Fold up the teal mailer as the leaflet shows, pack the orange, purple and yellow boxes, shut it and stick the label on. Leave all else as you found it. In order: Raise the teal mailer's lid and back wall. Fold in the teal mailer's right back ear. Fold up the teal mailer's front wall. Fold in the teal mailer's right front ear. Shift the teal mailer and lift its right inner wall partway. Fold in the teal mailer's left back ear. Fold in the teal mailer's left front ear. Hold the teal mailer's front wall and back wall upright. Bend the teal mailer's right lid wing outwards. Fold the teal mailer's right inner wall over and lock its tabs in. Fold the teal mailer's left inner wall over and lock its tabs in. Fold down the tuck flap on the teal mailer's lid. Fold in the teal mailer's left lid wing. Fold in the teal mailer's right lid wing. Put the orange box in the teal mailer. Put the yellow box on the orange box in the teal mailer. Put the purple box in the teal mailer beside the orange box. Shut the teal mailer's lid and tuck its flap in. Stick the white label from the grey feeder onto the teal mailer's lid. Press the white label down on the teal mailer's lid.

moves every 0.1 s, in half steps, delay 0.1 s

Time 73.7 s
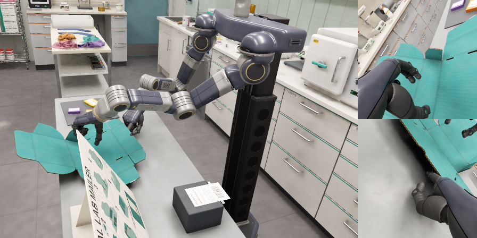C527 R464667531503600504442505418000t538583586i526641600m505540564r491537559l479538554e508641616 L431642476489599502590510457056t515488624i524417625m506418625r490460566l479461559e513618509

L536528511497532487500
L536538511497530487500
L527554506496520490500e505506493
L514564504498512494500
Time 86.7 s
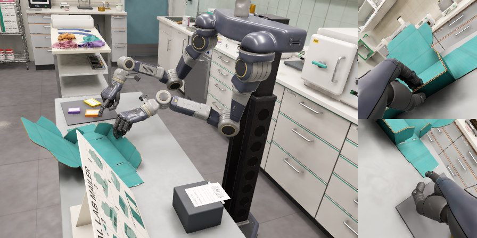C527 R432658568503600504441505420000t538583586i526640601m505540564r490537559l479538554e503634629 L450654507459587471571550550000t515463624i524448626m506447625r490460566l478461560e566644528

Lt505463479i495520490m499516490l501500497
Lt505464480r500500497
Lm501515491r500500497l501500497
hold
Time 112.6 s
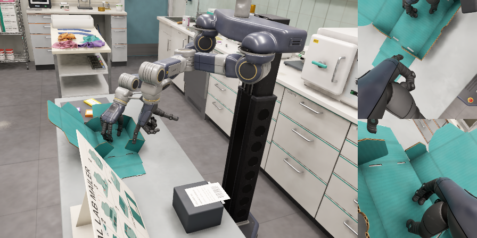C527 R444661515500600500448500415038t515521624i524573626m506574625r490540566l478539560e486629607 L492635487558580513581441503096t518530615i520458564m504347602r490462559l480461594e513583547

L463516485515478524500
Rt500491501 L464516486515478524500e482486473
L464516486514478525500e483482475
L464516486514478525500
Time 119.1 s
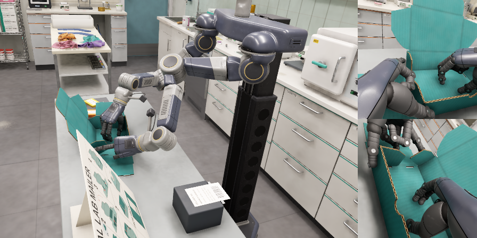C527 R443661515500600500447500415037t517521624i524573625m506574625r491540566l478539560e486628607 L456656489472565571595506531077t520498627i520458564m504354611r490462559l472430609e502586522

Rt502501501i500499501 L493514501
Rm500500501 L496512501l499499500
Rt502500501 Ll498498500
Rt502499500i501500500 Ll496497500
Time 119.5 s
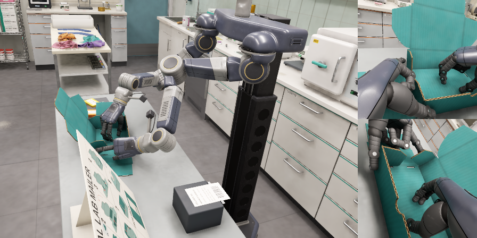C527 R444661515500600500447500415036t516522624i523572625m506575625r491540566l478539560e486628607 L456657489472565571595507532077t521498627i520458564m504354611r490462559l475431609e502587522

Ri501501500 Ll495497501
Rt502498500i501502500 Lt501497501m501494493l496509501
Lt498515497l498515497
Rt501497501i501503500 Lt498521493m501494493l498514497
Lt498526489l498509497
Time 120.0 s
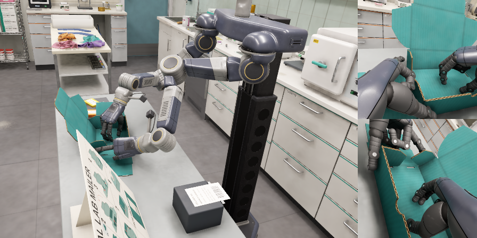C527 R444661515499600500447500415036t516522624i524571625m506574625r491540566l478539560e486628607 L455657489471565570595507532085t521504626i520458564m504350606r490462559l476436609e502587522

Rt501497501i501504500 Lt500520490l498505499
Rt501496501 Lt500511494l498506498
Ri500503501 Lt499500500l499507497
Rt500496501 Lt499494504l499507497
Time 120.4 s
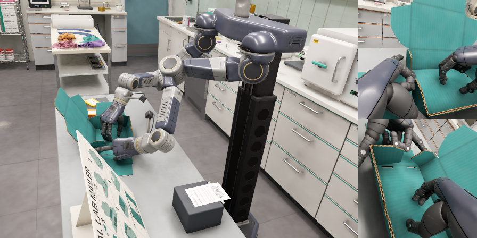C527 R444661515500600500448500415037t516521624i525574625m506574625r491540566l478539560e486628607 L455658490472565570595507532096t519530614i520458564m505347602r490462559l477447605e502587522

Rt500495501 Lt499493504l500506497
Ri499502501 Lt500490505l501505497
Rt500494501m501502501 Lt501485506l502505497
Rm501502500 Lt501480507
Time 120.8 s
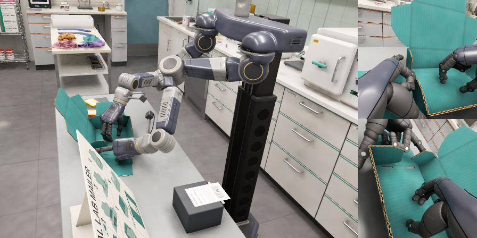C527 R444661515500600500448500415037t515521624i524574625m506574625r491540566l478539560e486628607 L455658490472565571595506532096t518523618i520458564m505347602r490462559l477455601e502588522

Lt501481506
Rt501493501i500503500 Lt499488503l500501499
Lt494499500
Rm500499500 Lt491507497
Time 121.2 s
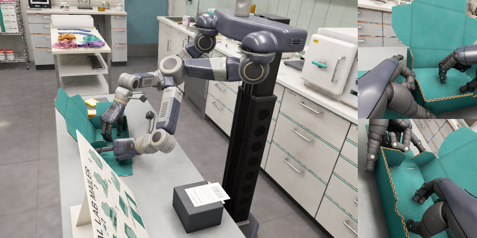C527 R444661515500600500448500415038t515521624i523574626m507575625r491540566l478539560e486628607 L455658489472565571595506532087t519504625i520458564m505347602r490462559l479458599e502588522

Rt501492501m499499500 L497500497502500499500t491506497
L495500494502498496500t494504498
Ri501503500 L493500492502498496500t499499500
Rt501491500 L492502494503498495500t503495502
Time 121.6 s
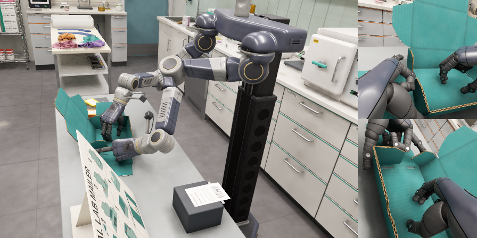C527 R444661515500600500448500415038t515521624i523574625m506575625r491540566l478539560e486628607 L455658489472565571594505533093t509511622i520458564m505347602r490462559l479459598e502587522

Rt501491501 L488502495503502495500t507496502
Ri501503501 L480502499502506496500t509496502
Rt501491501 L480502507500516497500t511496502l502502498
Rm500499501 L482500519500526500500t511496501l502503497e497508479
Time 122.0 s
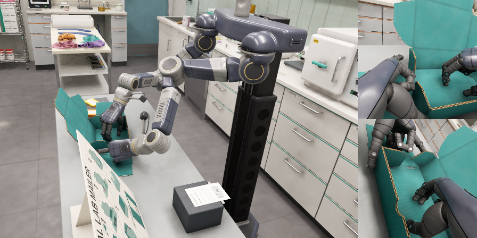C527 R444661515500600500448500415039t515521624i524575625m506574625r491540566l478539560e486628607 L452659488476565573595501531095t513513622i520458564m505347602r490462559l480459598e501588519

Rt501490501 L490496519501520502500t512496501l503504496
Rm501500500 L499486514501508504500l503503496
Rt502492501 L504480510498500507500l502502497
Rm501502500 L505480509498500507500t503495502
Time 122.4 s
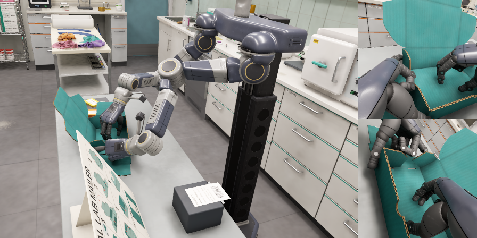C527 R443661515500600500447500415040t514518624i524574625m506573625r491540566l478539560e486628607 L451658490485564575598502518096t519514622i520458564m504347602r490462559l483464593e501589517

Rt502493501 L504486507t496494502m503500500
Rm500501500 Lt491494501m505500500
Lt490493500m507501501
Lt490493500m509502502
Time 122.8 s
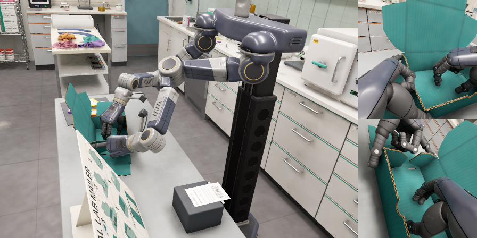C527 R443661515500600500447500415040t515519624i524574625m507574625r491540566l478539560e486628607 L452656491483565574598505519094t518511623i520458564m502346601r490462559l484464592e501587519

Ri500503500 Lt493494501m509503503
hold
hold
Rt503492500 Lt503510497m497506506l495495505
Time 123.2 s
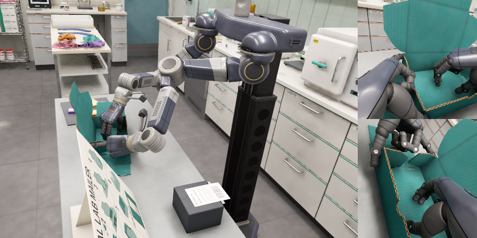C527 R443661515500600500447500415040t514519625i524575625m507575625r491540566l478539560e486628607 L452656491482564574598504519091t510508623i520458564m507346601r490462559l484464592e501587519

Ri500502501m499500500 Lt507504499m497513512l493492508
Lt511498501l493492508
L501500504498502501500t506495502m500510509l494490507
Rt503495501 Lt505496502l495489506
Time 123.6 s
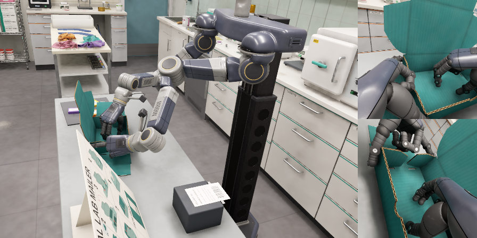C527 R443661515500600500448500415042t515517624i523574625m506574625r491540566l478539560e486628607 L452655490482565574598505519092t515513622i520458564m503353608r490462559l478457599e501587519

Lt507496501l495488505
Rt502497501i501503501 Lt508496500l497487504
Lt507496500l498487503
Rt502497501
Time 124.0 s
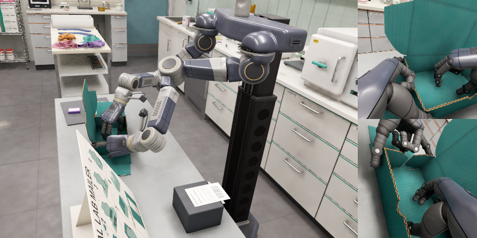C527 R443661515500600500448500415042t515517624i523574626m506574625r491540566l478539560e486628607 L452655490482565574598506519089t521510623i520458564m503355610r490462559l472443606e501587519

hold
Rt502498500
Rm501500500
Ri501502500
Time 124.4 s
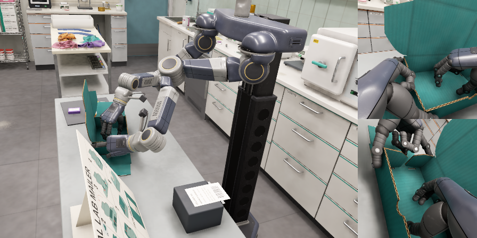C527 R443661515500600500447500415042t515517624i524575626m506574625r491540566l478539560e486628607 L452655490482565574598506519087t524508623i520458564m503355610r490462559l471434608e501587519

Rt502499501 L500500503500504500500
Rt501499501 L498498501
Rt501499501 L496498501500504500500
L494498500501504502500
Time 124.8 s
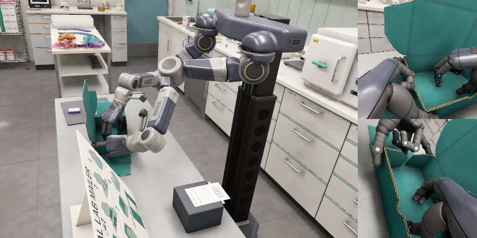C527 R443661515500600500447500415042t516518625i524575625m507574625r491540566l478539560e486628607 L451655490482565574598506518087t525509623i520458564m502356611r490462559l471434608e501587518

Rt501499500 L494498500501504502500t496507499l502496501
L492498499t493497502m500506504
Rt501500500 Lt491494502m500507505
Ri501500500 Lt492494501m499508505
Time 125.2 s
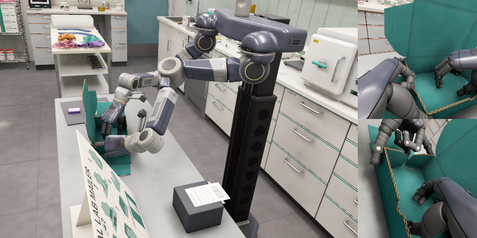C527 R443661515500600500447500415042t516518624i524576625m507574625r491540566l478539560e486628607 L450655490483565574598507517092t520516622i520458564m502359613r490462559l473430609e501588517

Rt500500501 L498500501m499508506
Ri500499500 Lt497494501m499509506
Rt500500501 Lm499509506
hold
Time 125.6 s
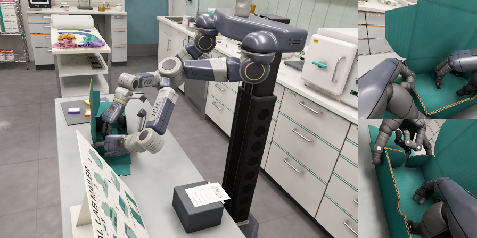C527 R444661515500600500447500415041t515519625i524576625m507574625r491540566l478539560e486628607 L451655490483565574598507517086t517513622i520458564m501365617r490462559l473430609e501588517

hold
Rt501500500i500498500 L498506501
L497510503
L497514503
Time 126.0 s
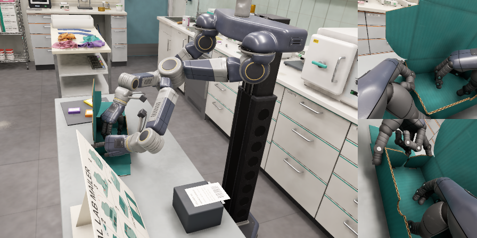C527 R444661515500600501447501415041t515519625i524576625m507574625r491540566l478539560e486628607 L451655490483564574598507517086t518512622i520458564m500366618r490462559l473430609e501588517

Rt501501500 L497516503t496507498
Ri500497500 L498516504t496497501
L498514504
L501510504t499494501m499507504l499500500
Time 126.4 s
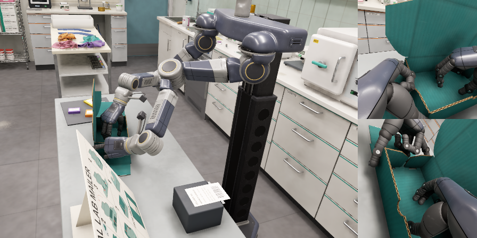C527 R444661515500600500447500415041t515518624i524575625m507574625r491540566l478539560e486628607 L450657490483565574598507517090t516517621i520458564m500367618r490462559l474430609e501589516

Lt499495501m499509505
Rt502502500 Lt499495502l497501501
Lt498494502l496501501
Rt502503500
Ri501497501 L501510504
hold
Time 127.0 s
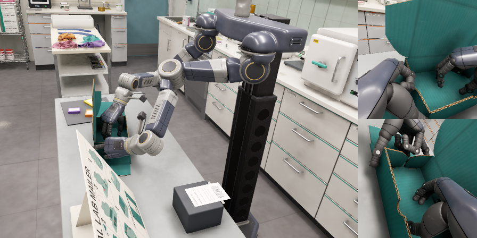C527 R444661515500600500447500415041t515518624i524575625m507574625r491540566l478539560e486628607 L450657490482565574598508517088t516516621i520458564m499368619r490462559l474430609e501590516

Lt498505498l498500500
Rt502504500i500497500 Lt499498500l499499499
Lt500494502l500498499
L502510506l500496499
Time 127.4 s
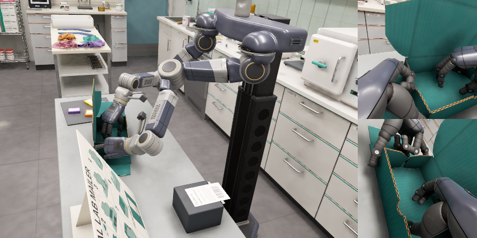C527 R444661515500600499447499415041t515518625i524574626m507574625r491540566l478539560e486628607 L450657490482565574598508517091t516519620i520458564m499369620r490462559l475431609e501590516

Rt501505500 Lt501492503l498496500
Lt500493502l496497501
Ri500497499 Lt501494501l494501502
Lt498504498l497503501
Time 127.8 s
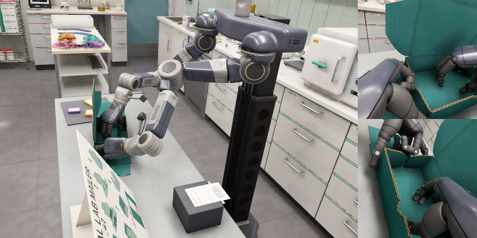C527 R444661515500600500447500415041t515518625i524575626m507574625r491540566l478539560e486628607 L450658490483565574598507516088t517516621i520458564m500368619r490462559l476428608e501590516

Rt502505499 L500510506t499498501l496505501
L502512506t498492503l496505501
Rt502505500
Lt498490503
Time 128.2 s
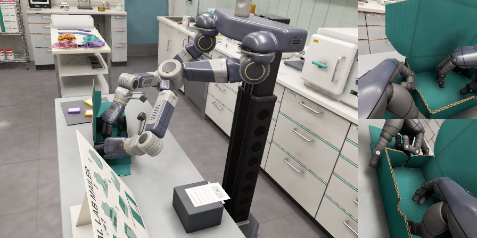C527 R444661515500600500447500415040t515518624i524573625m507574625r491540566l478539560e486628607 L450657490482565574598508517090t516519621i520458564m499370620r490462559l476430610e501590516

Rm499500501 Ll495503499
Ri499498500 Lt499493502l495502499
L502512506
hold
Rt503505499i500499500
R503518503m500501500
R507498505
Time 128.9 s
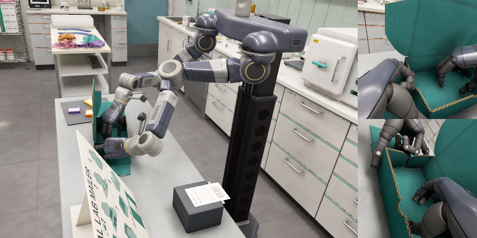C527 R444661515500600500448500415039t514519624i523573625m506574625r491540566l478539560e486628607 L450658490483565574598508516088t516516621i520458564m499368619r490462559l476430609e501590516

R511474506500502500500t503504500e492494507
R511450504494508505500t500498500i500500501
R510442505488514511500t498496501i500501500
R509448508485520513500i500501500m500499500
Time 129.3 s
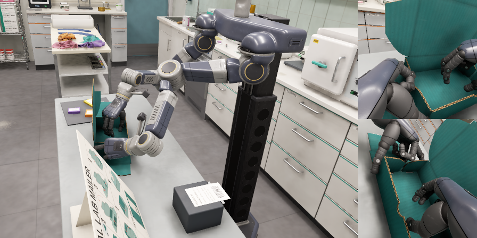C527 R446654516497600498444497417036t517522624i524573626m506575625r491540566l478539560e486628609 L450658490483565574598508516088t517516621i520458564m499368619r490462559l477430608e501590516

R508456506482522516500
R507460505480522517500i500501500
R505460503480522520500
R503462500480524520500
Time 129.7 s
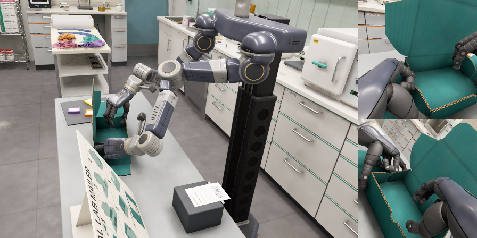C527 R447644517484598485433478429039t515519625i524574625m506574625r491541566l478539560e492633611 L450658490482565574598508516088t517516621i520458564m499368619r490462559l477430608e501590516

R499466496480522520500
R493468492482520521500
R491472489483520523500e523514490
R487474485483520526500e519512489
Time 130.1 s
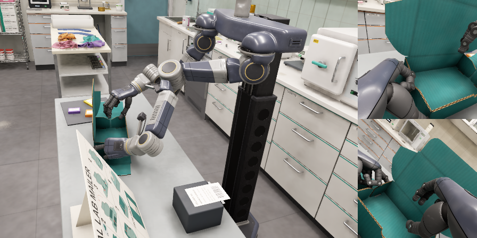C527 R445636515465590475428457446040t515519625i524574625m506574625r491541566l478539560e500638609 L450658490482565574598508516088t517516621i520458564m499368619r490462559l477430608e501590516

R481478482484518527500
R479480479484516527500
R476480479484516527500
R469484479486514523500
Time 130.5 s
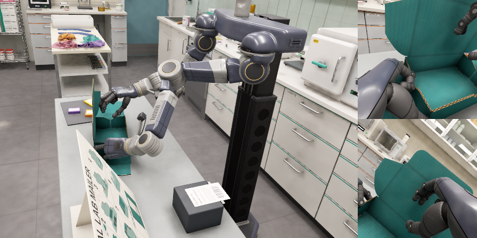C527 R440631511445578471432437462039t515519625i524574625m506574625r491541566l478539560e503640606 L450658490482565574598508516088t517516621i520458564m499368619r490462559l477430608e501590516

R462488480489510518500
R457494484494506511500
R457498490
R459504493m501501500
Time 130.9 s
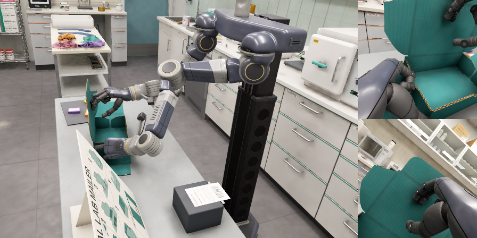C527 R431628506435569470437428471039t515519625i524574625m506573625r491541566l478539560e501639602 L450658490482565574598508516089t517516621i520458564m499367618r490462559l477430608e501590517

R465506493
R479504497m501502501 Lt497504498l496500501
Lt498497500i501500500l496499501
R500500500m500503501 Lt498493502
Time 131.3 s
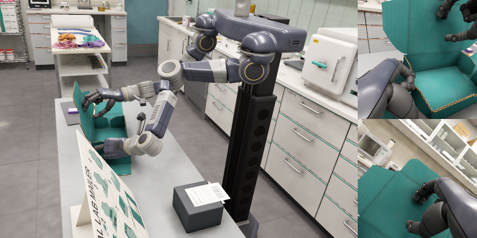C527 R425629505435569470437428471039t515519625i524574625m507574625r491541566l478539560e498637601 L449658490482565574598508517092t517519620i520458564m498365617r490462559l478431608e501590517

Lt499490503l494495502
Lt498491503l492494502
R504498502 Lt496494502l490493501
R524494506m499502500e505504506 Lt496494501l487492500
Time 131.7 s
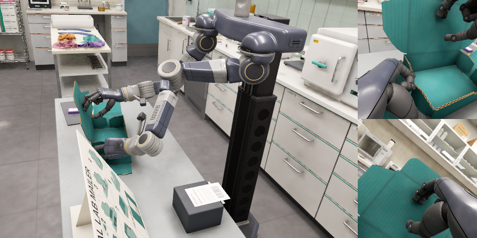C527 R425629505435569469437428471040t515519625i524574625m507574625r491541566l478539560e498637601 L450658490482565574598508517089t517515622i521458564m498364616r490462559l478430609e501590517

R547490512e516510510 Le499498493
R559488512
R553486512
R532494506
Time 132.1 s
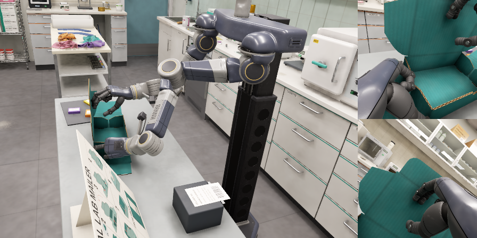C527 R435627508435569469437428471040t515519625i524574625m506576625r491541566l478539560e501639602 L450658490482565574598508517086t515513622i521458564m498366618r490462559l476427609e501589517

R510500502m500499500
R502500499
hold
R499498496
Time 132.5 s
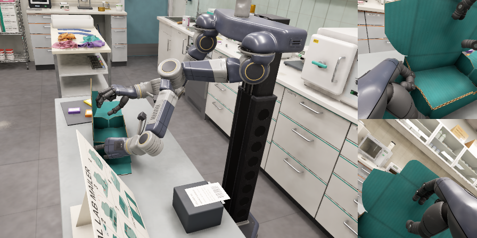C527 R438626508435569470437428471040t515519625i524574625m506575625r491541566l478539560e504641603 L450658490482565574598508517086t515513622i521458564m498366618r490462559l477427609e501589516

R496494474500496500500
R490492455500492500500
R479494460
R468496475500496500500
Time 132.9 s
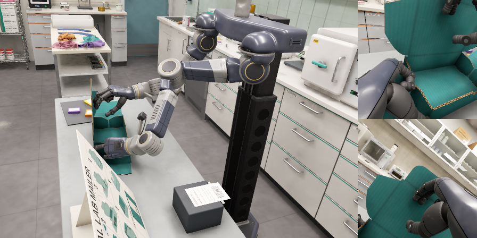C527 R436625502436569467438428468040t515519625i524574625m506575625r491541566l478539560e499638600 L450658490482565574598508517086t515513622i521458564m498366618r490462559l477427609e501589516

R463500488m501500500
R462502490
R465506491
R468508491
